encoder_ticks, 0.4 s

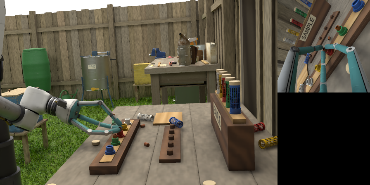R joints 44 47 -108 108 -41 -76 -62, 558 -150 856, 95 -1 -32, -32 -1 -95, 9, tips 0 -9 198, 10 4 199, -11 4 199. Torso joints 428. Base. Camera 844 -1109 1119, -21 96 -16, 98 20 -7
2549,2581,822,3281,1579,1186,1338,9,0,-9,198,10,4,199,-11,4,199,428,0,0,2048

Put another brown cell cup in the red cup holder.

2549,2581,822,3281,1579,1186,1338,27,0,-20,199,18,10,199,-18,11,199,428,0,0,2048
